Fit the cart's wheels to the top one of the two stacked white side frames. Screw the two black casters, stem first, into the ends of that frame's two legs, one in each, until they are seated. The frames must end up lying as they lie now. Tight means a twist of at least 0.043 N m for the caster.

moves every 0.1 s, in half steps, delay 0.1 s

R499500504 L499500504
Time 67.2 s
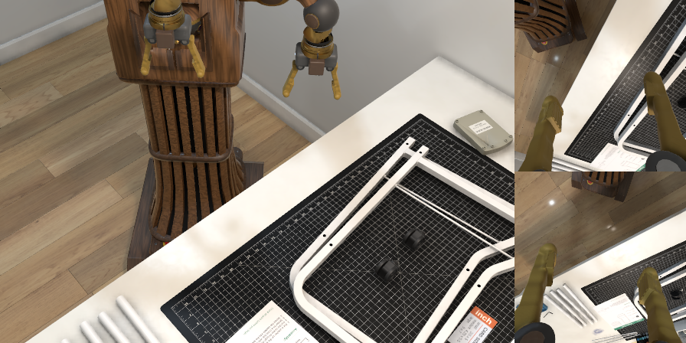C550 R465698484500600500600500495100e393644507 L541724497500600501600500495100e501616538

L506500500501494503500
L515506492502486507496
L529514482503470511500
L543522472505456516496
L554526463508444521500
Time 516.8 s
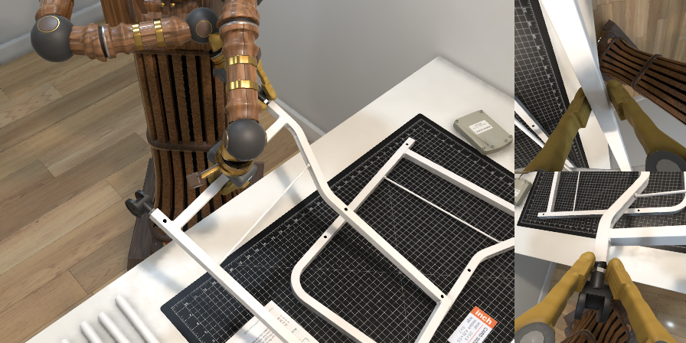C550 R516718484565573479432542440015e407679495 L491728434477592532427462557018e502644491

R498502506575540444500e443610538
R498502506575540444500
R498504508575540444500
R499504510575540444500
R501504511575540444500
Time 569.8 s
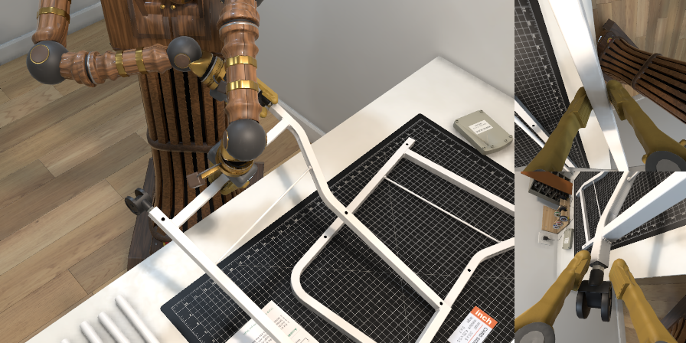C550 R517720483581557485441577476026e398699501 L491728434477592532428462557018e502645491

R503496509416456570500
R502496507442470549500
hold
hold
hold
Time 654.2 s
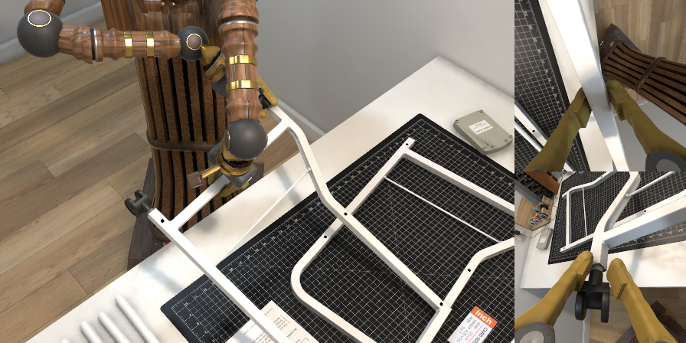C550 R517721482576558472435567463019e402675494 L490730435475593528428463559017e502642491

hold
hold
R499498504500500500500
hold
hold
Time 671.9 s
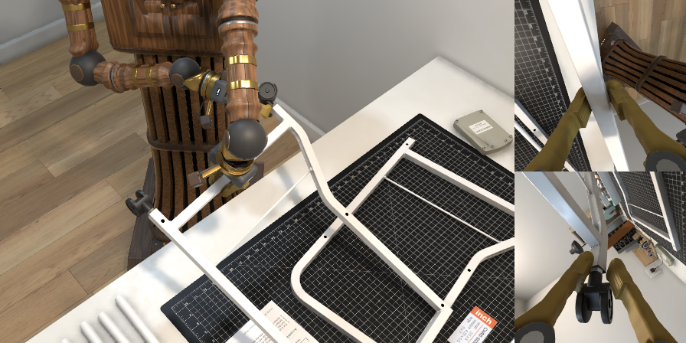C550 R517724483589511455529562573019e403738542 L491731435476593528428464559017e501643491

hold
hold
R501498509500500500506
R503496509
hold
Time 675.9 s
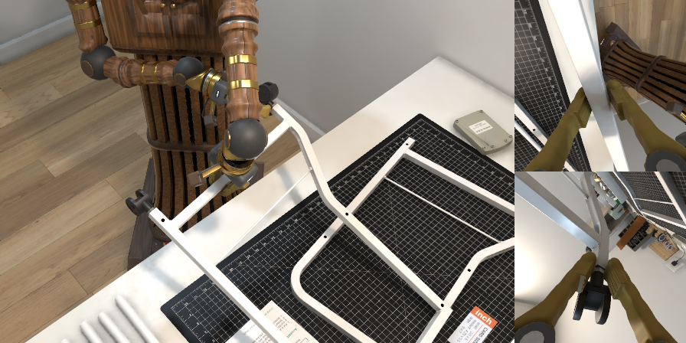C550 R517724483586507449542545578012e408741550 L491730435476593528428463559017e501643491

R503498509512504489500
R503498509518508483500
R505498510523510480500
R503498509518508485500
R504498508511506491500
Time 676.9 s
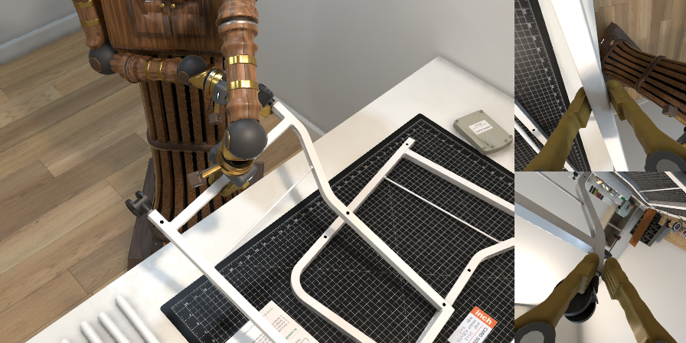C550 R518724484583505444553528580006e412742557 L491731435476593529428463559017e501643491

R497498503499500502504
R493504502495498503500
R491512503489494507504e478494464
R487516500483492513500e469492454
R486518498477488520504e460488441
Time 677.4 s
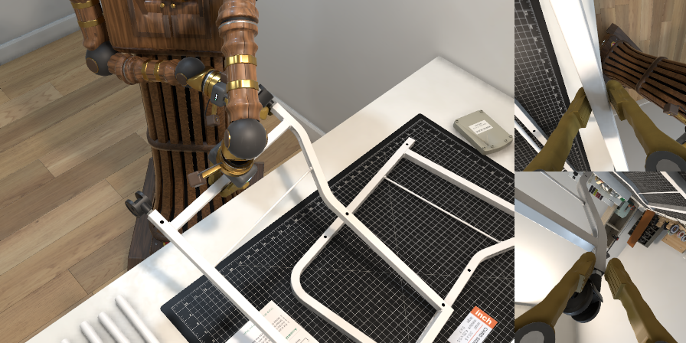C550 R517725483584505446550532580014e410742556 L491731435476593528428464559017e501642491

R482520492469484526500e447480422
R477518486460478533500e435468401 L500496513
R473508479446472543500
R476494476433466556500
R487476477422460565500
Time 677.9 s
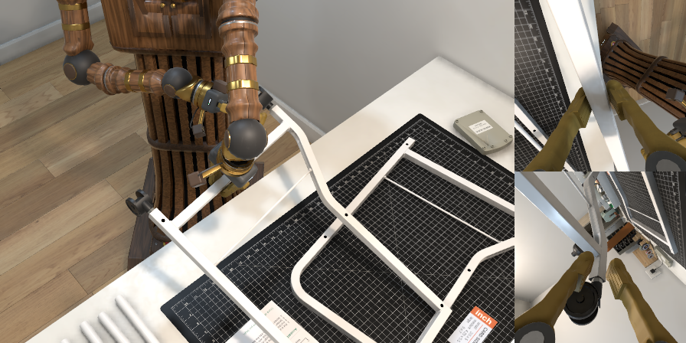C550 R512729480589512456526565571018e399738543 L491731435476593528428464559017e501642491

R501464485416456572500
R513460498413454573500
R522462511411454574500
R527470521410454576500
R527480528412454577500e560294406
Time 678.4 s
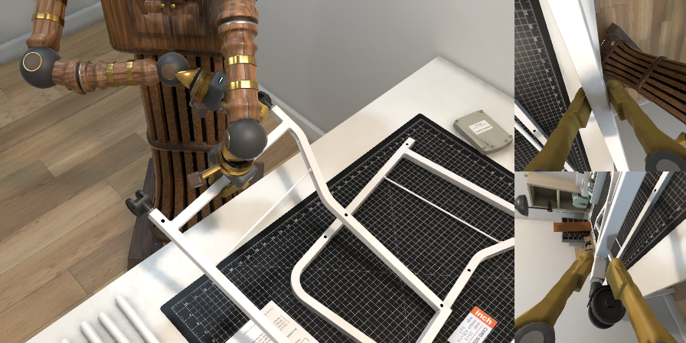C550 R514721477588537470466593514018e390708507 L491731435476593528428464559017e501642491

R522488528415454575500e574298434
R516494522427462565500e571332462
R508496513453476542500e547394484
Re525452495
hold
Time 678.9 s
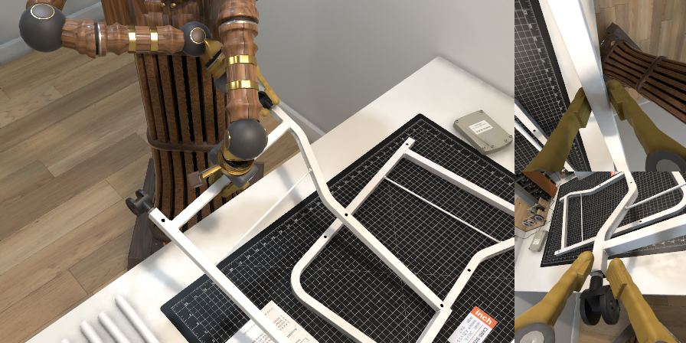C550 R518719481574558466433560456018e404671493 L491731435476593528428464559017e501642491

R498500506
hold
R499502510499498502500
R500506513494496504500
R501510515492494506500
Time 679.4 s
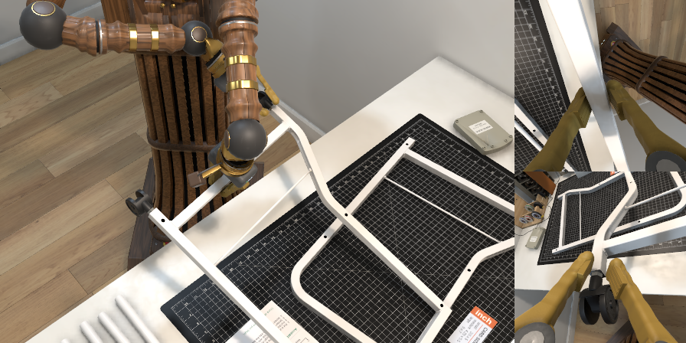C550 R518719481574559466433558454018e405670493 L491731435476593528428464559017e501642491

R501510515492496506500
R502508513494496504500
R502506513497498503500
R502504513
hold
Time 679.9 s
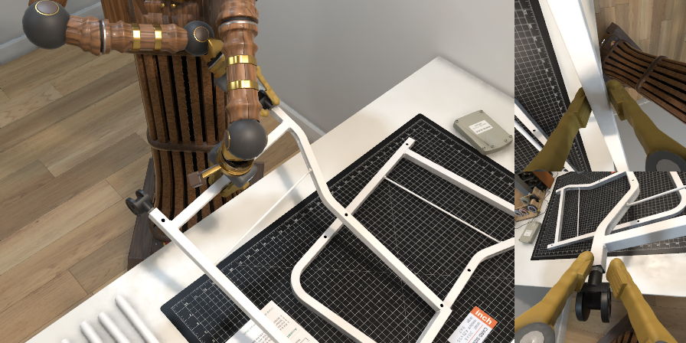C550 R518721482573560465432554450019e406669493 L491731435476593528428464559017e501642491

hold
R499500508511504493500
R500498506519510485500
R498500506536518472500
R496502505546522462500
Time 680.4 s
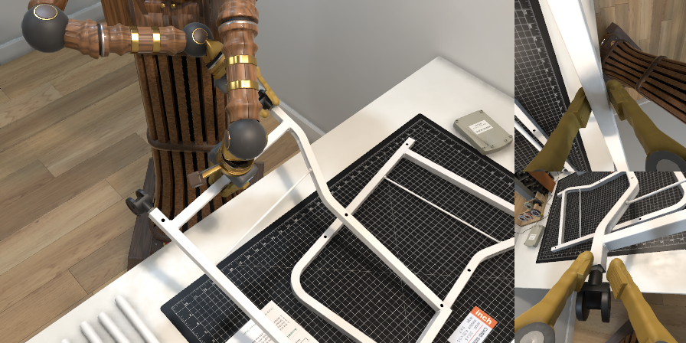C550 R518721482574558467433560456019e405672493 L491731435476593528428464559017e501642491

R496504505538518468500
R498502508517508487500
R503496509483492513500
R507494511460480533500
R506496513457478535500
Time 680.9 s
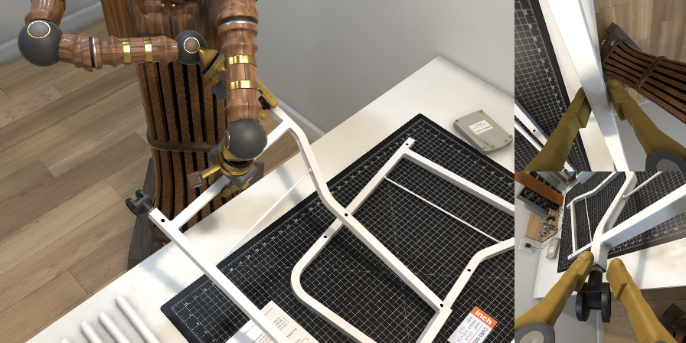C550 R517721482578554469438572468019e400682495 L491731435476593528428464559017e501642491

R505498512468482527500
R503500511482490515500
hold
hold
hold
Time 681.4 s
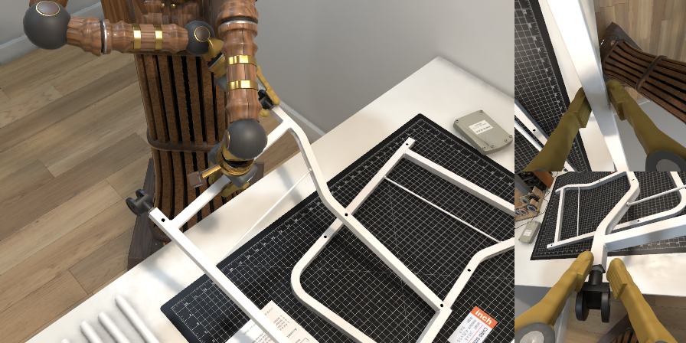C550 R518721482572560465432553450019e407670493 L491731436476593528428464559017e501642491

R501498509494496506497
R502494507486492512496
R503492509476486522508
R505496512471484526490
R504500514477488520510
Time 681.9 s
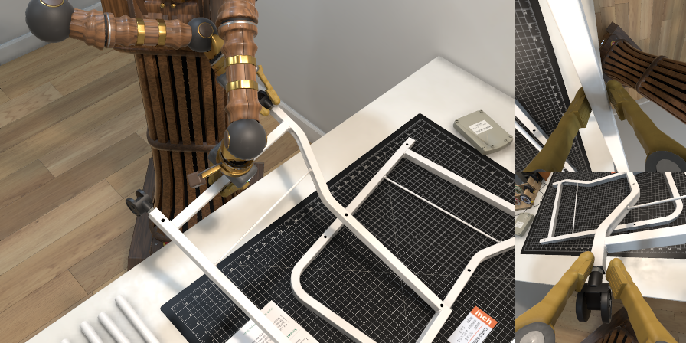C550 R518720482569562463431542441017e409665493 L491731435476593528428464559017e501642491

R502504513
R500504513506502496500
R500502506509506492491
R499500504508504494500
hold
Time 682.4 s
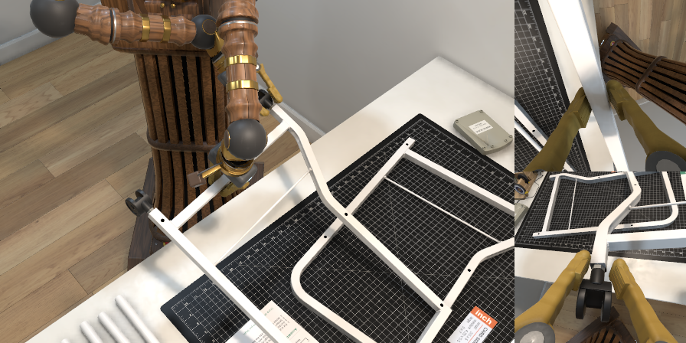C550 R518721483568563462431537438024e412662494 L491731436476593528428463559017e501642491

hold
hold
R501500509
R499498504500500500500
hold
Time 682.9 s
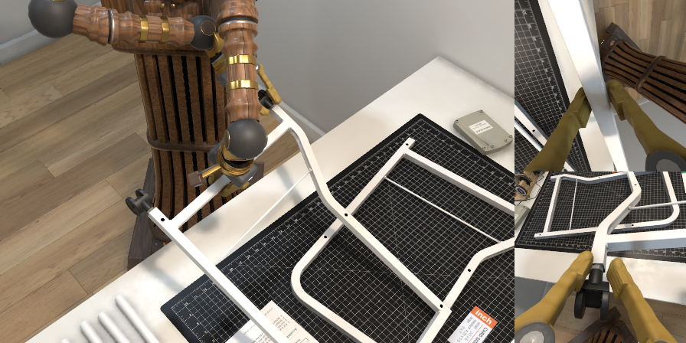C550 R518721483568563462431538438020e411663493 L491731436476593528428463559017e501642491

hold
hold
L501496511
hold
hold
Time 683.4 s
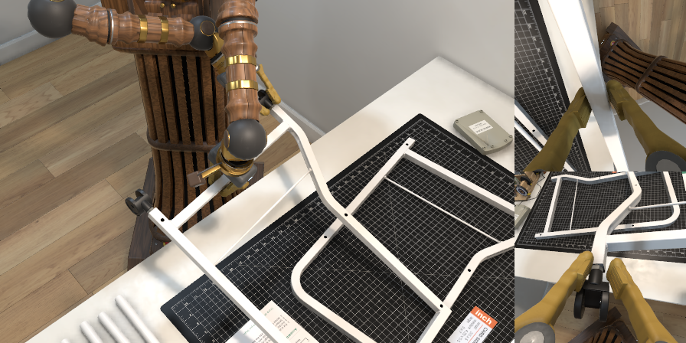C550 R518721483569563463431538438019e411663493 L491731436476593528428463559017e501642491

R501498504499502502500
R503498505497504501500
hold
R502500507503504497500
R500502506514508490500
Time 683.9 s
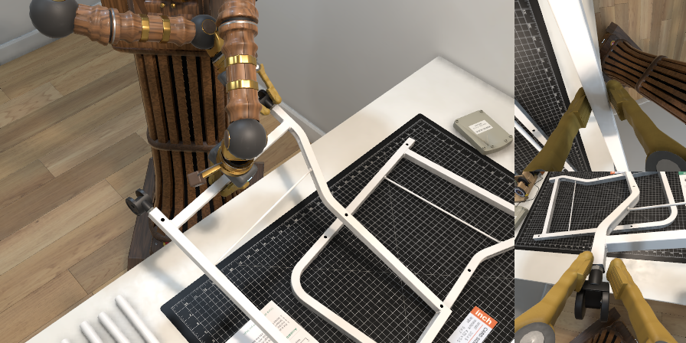C550 R518721483568562461430537439019e412663493 L491731436476593528428464559017e501642491

R500502506522510484500
R500500506517508487500 L499496510500500500500
hold
hold
hold
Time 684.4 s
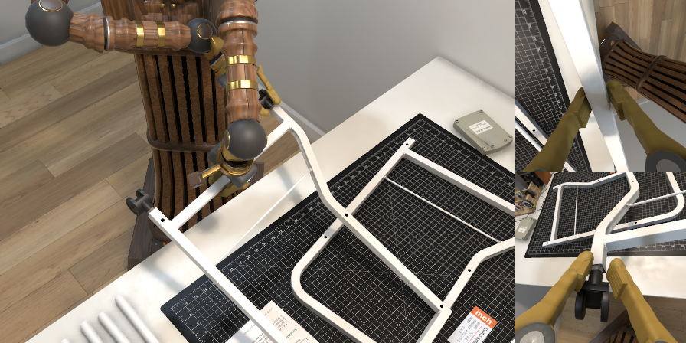C550 R518721482571561464431549447019e408668493 L491731436476593528428464559017e501642491

R500500506
R500500506500500500511
hold
hold
hold
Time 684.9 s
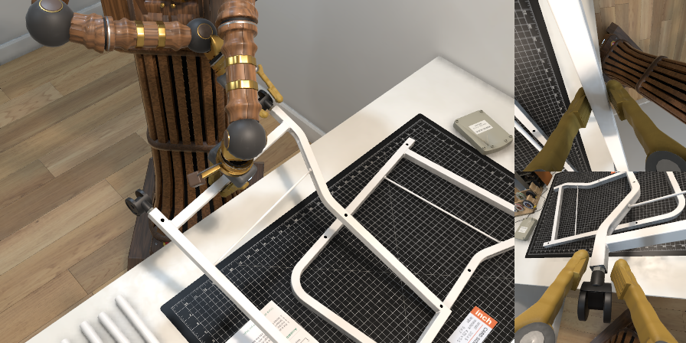C550 R518721483571560464431549447030e409668493 L491731435476593528428464559017e501642491

R499500504503502499500
R499502504508504494500
R499502504514508488500
R497504503520510483500
R497504503520510483500
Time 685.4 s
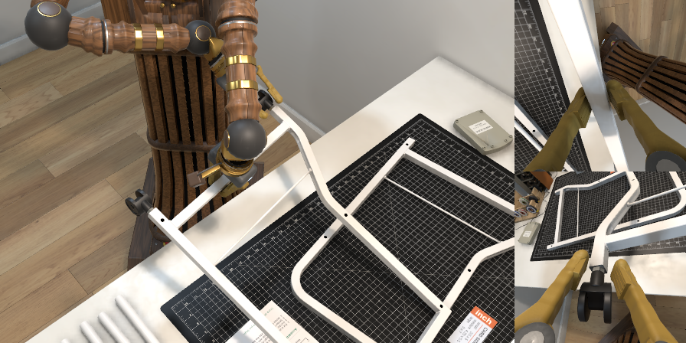C550 R518721483573559465432555452030e407670493 L491731435476593528428464559017e501642491

R497502503514508488500
hold
hold
hold
R500500506499498502494
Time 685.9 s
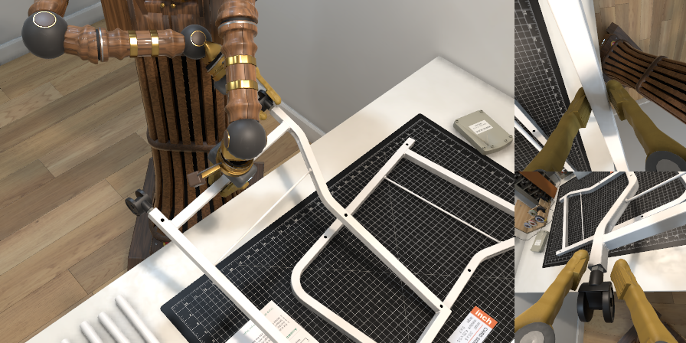C550 R518722482575557467434564460030e404676494 L491731435476593528428464559017e501642491

R500502506499498502478
hold
hold
hold
hold
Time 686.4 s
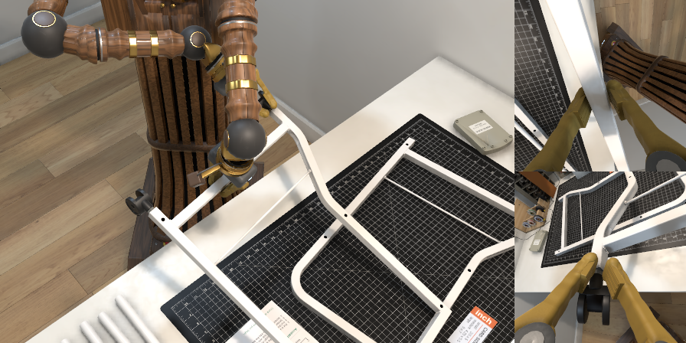C550 R518722482575557467434563460009e404675494 L491731435477593528428464560017e501642491

hold
R503500511500498500497
hold
hold
R504500514503498499506
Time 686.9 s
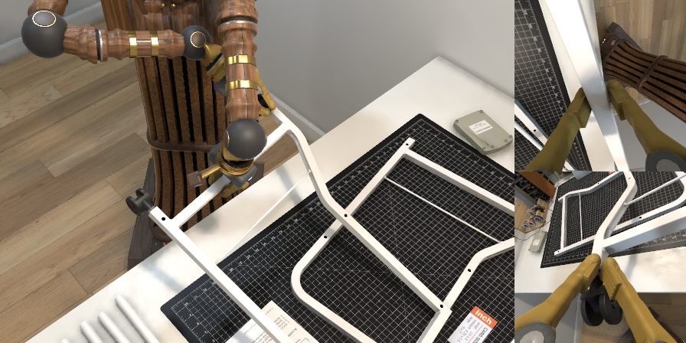C550 R518722481575557466434563459002e404675494 L491731435477593528428464560017e501642491

hold
hold
hold
R499498504500500500500 L499496510500500500500
hold
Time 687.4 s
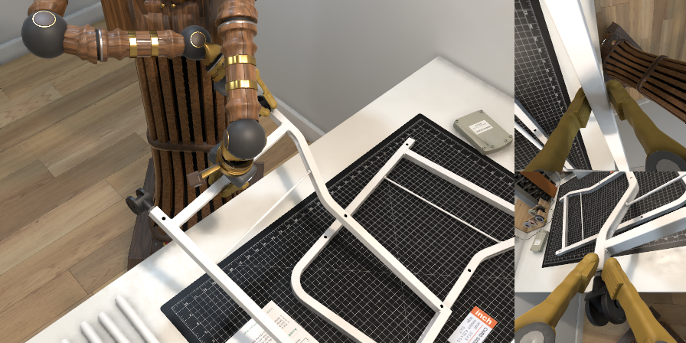C550 R518722482575557467434563460007e404676494 L491731435477593528428464560017e501642491

hold
hold
hold
R498498508509504492510
R498496508523510482512
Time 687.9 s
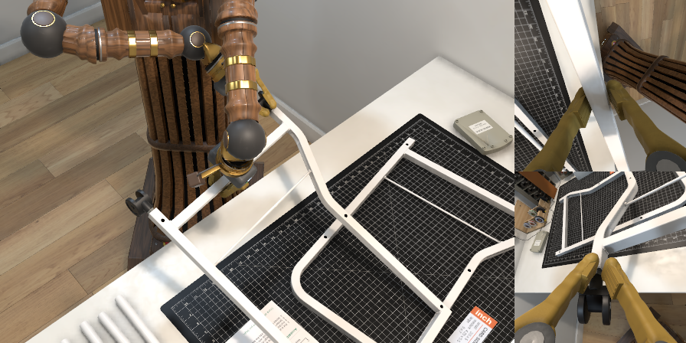C550 R518721481575557467434564460007e404675494 L491731435477593528428464560017e501643491

R496500507543520465500
R494506504557530453500
R494512506566534446500
R496510507558530451500
R498504508518510485500
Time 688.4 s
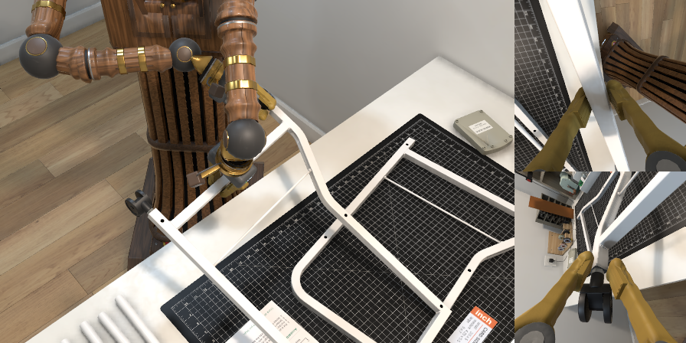C550 R517722481585544471454589500019e396693499 L491731435477593528428464560017e501642491

R502494507472486522500
R506488506440470548500
R508486507429464557500
R510490509428464559500
R509490511433466556500
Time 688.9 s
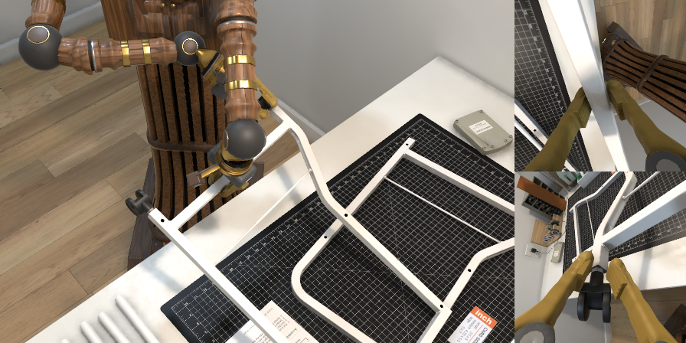C550 R518721482577554467437569464019e402679494 L491731435477593528428464560017e501642491

R505494510455476540500
hold
hold
R499502504499500502500
hold
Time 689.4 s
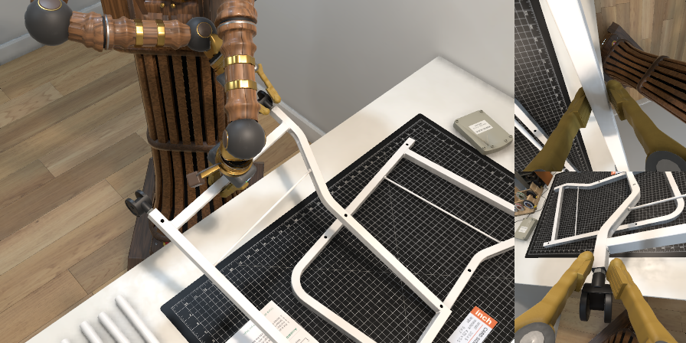C550 R518720482571560464431548446018e408667493 L491731435477593528428465560017e501643491

hold
R501504504502502501500
R499508504
R500508506
R499508508
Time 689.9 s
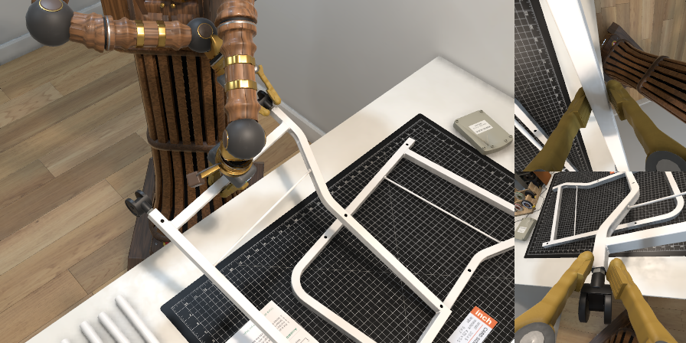C550 R518721482570561464431549447018e409668493 L491731435477593528428464560017e501642491

hold
hold
hold
hold
hold
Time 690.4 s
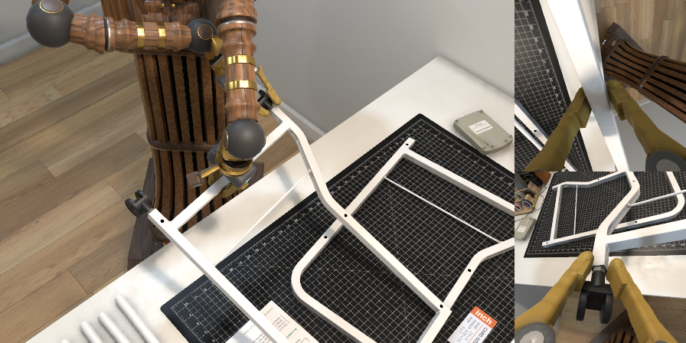C550 R518721483571561464431549447019e409668493 L491731435477593527428465560017e501642491

R498502506503502499500
R498504506505502497490
hold
R499502504
hold
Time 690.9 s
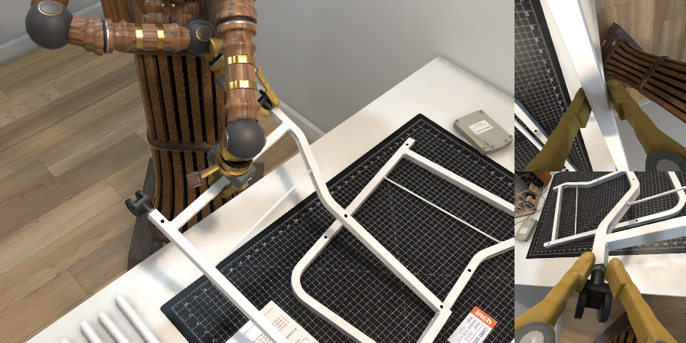C550 R518722482571561464431551449014e408669493 L491731435477593527428465560018e501642491

hold
R500500506500500500494
hold
hold
hold
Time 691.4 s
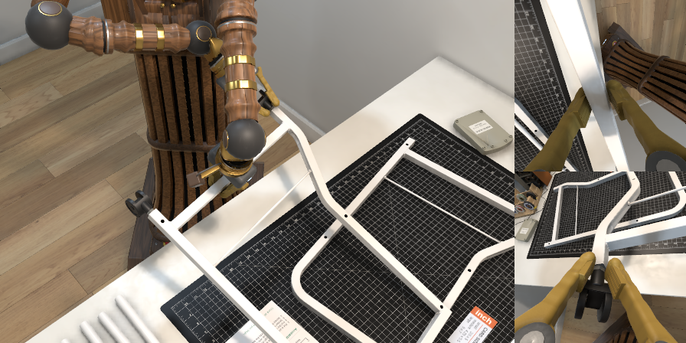C550 R518722483571561465431551449014e408670493 L491731435477593527428465560017e501642491

hold
R499502504514506490500
R497502503526512479500
R497502503523512480500
R499502504
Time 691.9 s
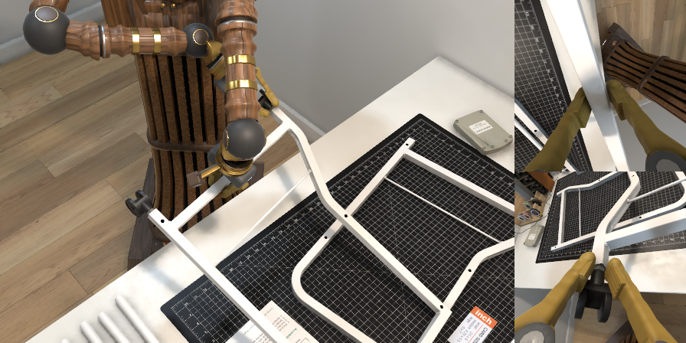C550 R518722482574558467433561457014e406673493 L491731435477593527428465560018e501642491

hold
L502494513
hold
hold
R498502506514506490500
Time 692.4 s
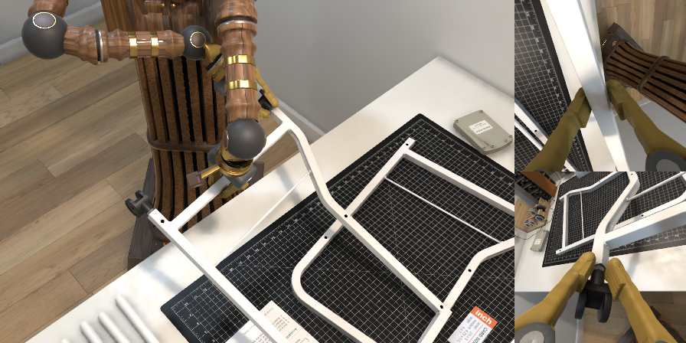C550 R518722482575557467434564460014e404676494 L491731435477593527428465560018e501642491

R498502506523512480500
R498504506523512482500
hold
hold
hold
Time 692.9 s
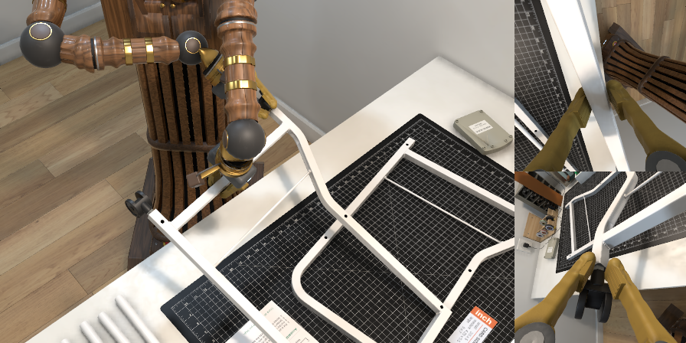C550 R518722482579553469439574472014e401683495 L491731435477593527428465560018e501642491

R500500506
hold
hold
R500500506499500502510
R500500506499500502505
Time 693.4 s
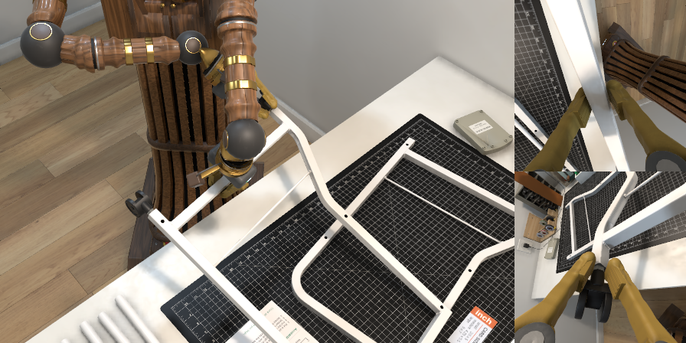C550 R518722482579553469439574472014e401683495 L491731435477593527428465560018e501643491

hold
hold
hold
R501498504
R501498504492496506500
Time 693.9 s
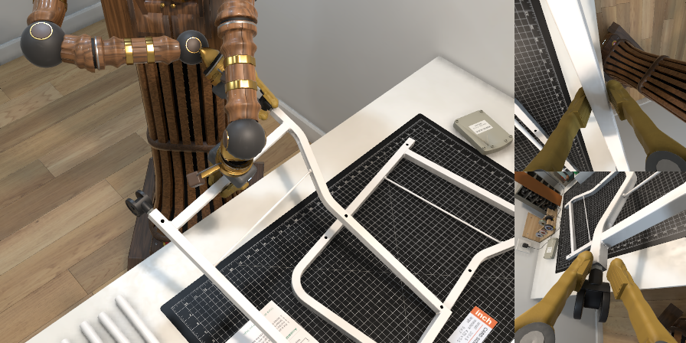C550 R518722482578554469438573472020e401683495 L491731435477593527428465560018e501642491

R501496504480488517500
R502496507469484526500e527428488
R502496507465482529500
R501498509473486525500
R500498506485492514500
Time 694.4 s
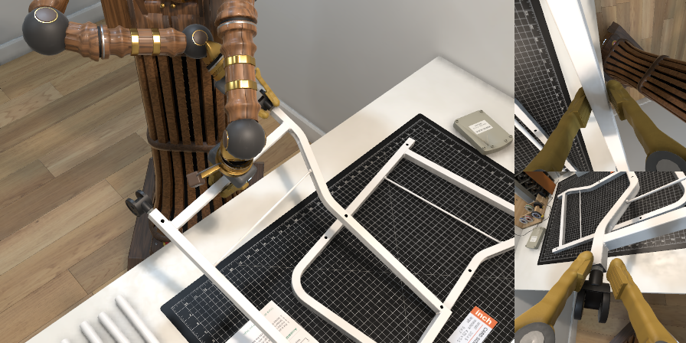C550 R518722482573559466433557454019e405673493 L491731435477593528428465560018e501643491

hold
hold
hold
hold
hold
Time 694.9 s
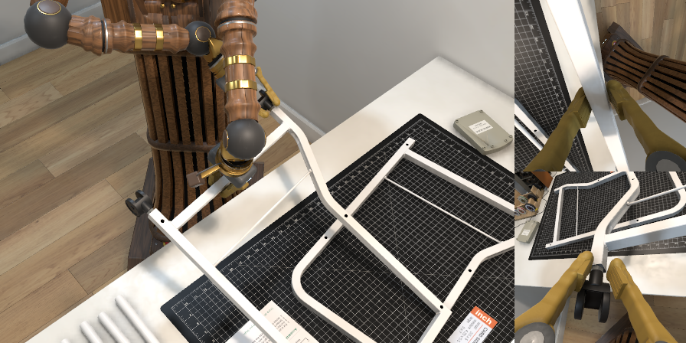C550 R518722482572560465431553450019e407669493 L491731435477593527428465560018e501643491

R501500504499500502489
hold
hold
hold
hold
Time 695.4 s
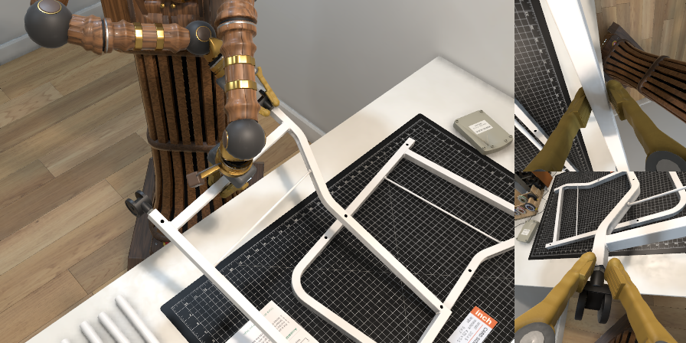C550 R518721482572560465431552449013e408669493 L491731435477593527428465560018e501643491

R500502506500500500495
hold
hold
R500500506
hold
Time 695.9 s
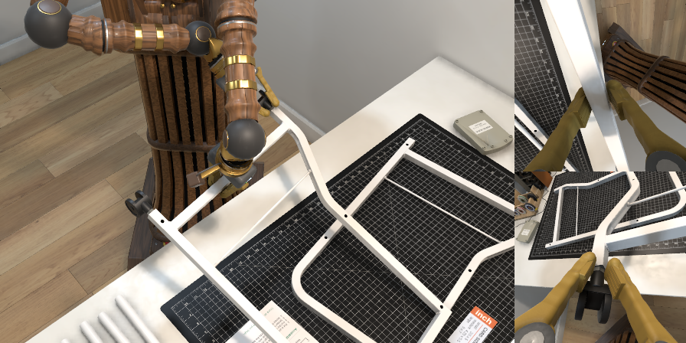C550 R518722482572560465431552449013e408669493 L491731435477593527428465560018e501643491

hold
R500502506508504494500
R498502506516508488500
R498502506514508488500
hold
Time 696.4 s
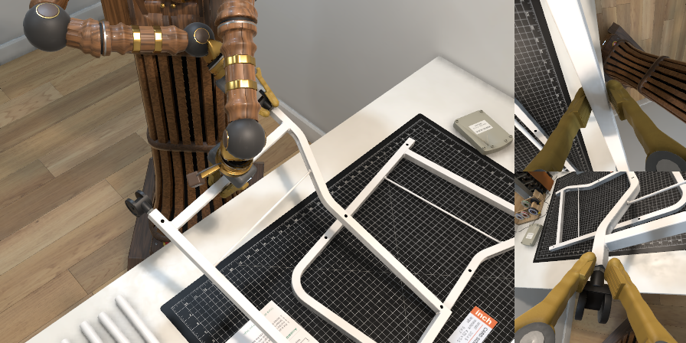C550 R518722482573559466432558455013e406671493 L491731435477593527428465560018e501643491

hold
hold
hold
hold
hold
R500502506508504494500
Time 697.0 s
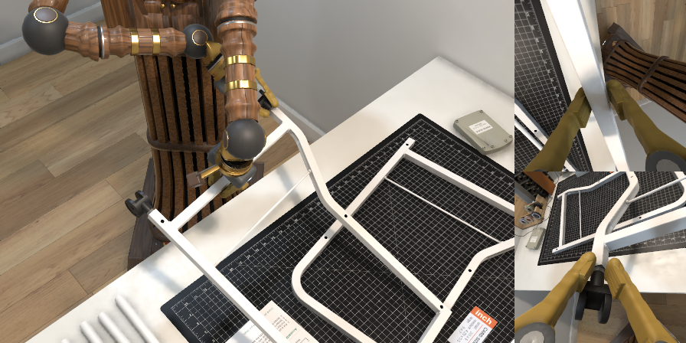C550 R518722482574558466433560456013e405673493 L491731435477593527428465560018e501643491

R500502506516508488500
R498502506514506488500
R500502506508504494500
hold
hold
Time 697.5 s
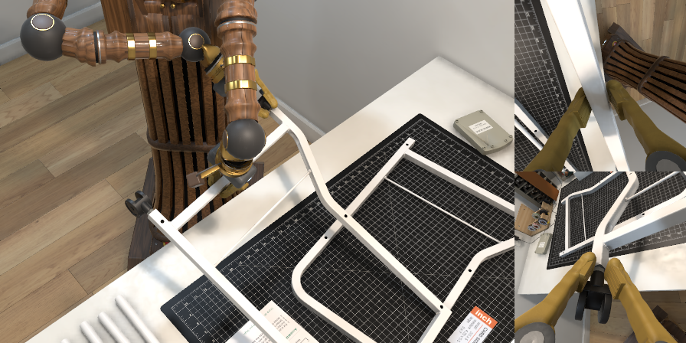C550 R518722482576556468435567464013e403677494 L491731435477593527428465560018e501643491

hold
hold
hold
R500502506500500500517
hold
hold
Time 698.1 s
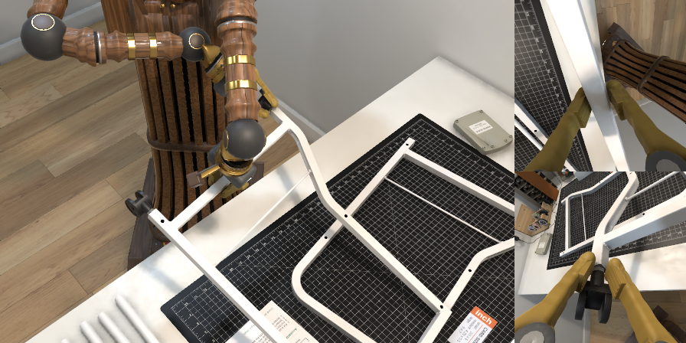C550 R518722482576556468436567464020e403677494 L491731435477593527428465560018e501643491

hold
R501500504499500502500
R502500507497498503500
hold
R501502509497498503500
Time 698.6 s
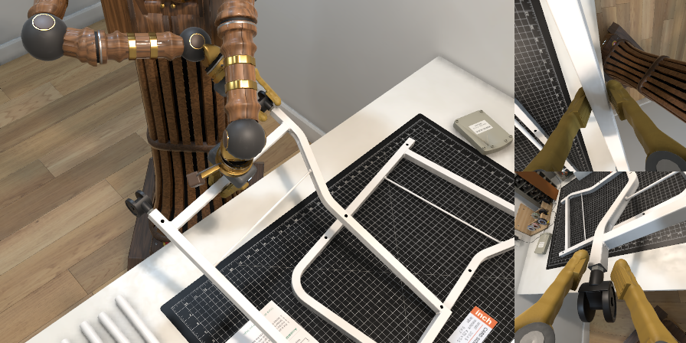C550 R518722482576556468435566463030e403677494 L491731435477593527428465560018e501643491

R499502508497498503500
hold
hold
hold
hold
hold
